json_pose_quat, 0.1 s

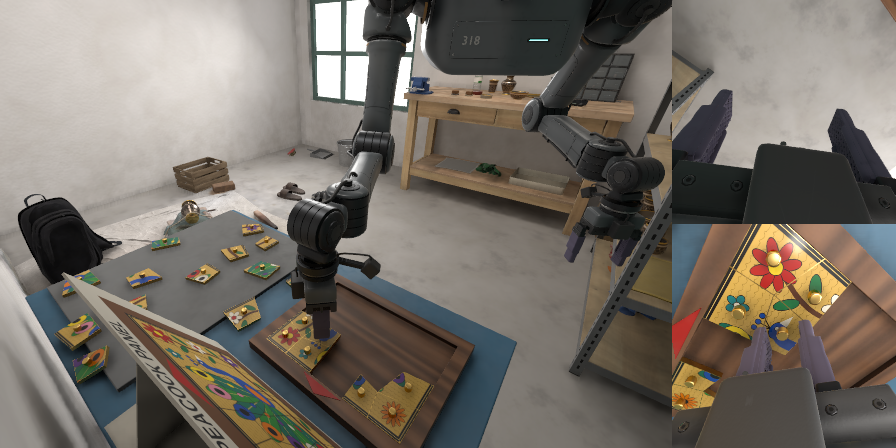R 492 -333 49, 0 1 -100, -96 -27 0, 29. L 200 276 53, 0 0 -100, 0 -100 0, 94. Base. Camera 901 -246 496, -86 -12 -49, -14 99 0
{"right": {"position": [0.492, -0.333, 0.049], "rotation": [0.003, -0.797, 0.604, 0.002], "gripper": 0.029}, "left": {"position": [0.200, 0.276, 0.053], "rotation": [0.000, -1.000, 0.000, 0.000], "gripper": 0.094}, "base": [0.000, 0.000, 0.000]}

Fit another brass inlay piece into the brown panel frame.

{"right": {"position": [0.479, -0.365, 0.069], "rotation": [0.003, -0.798, 0.602, 0.003]}, "left": {"position": [0.200, 0.276, 0.052]}}
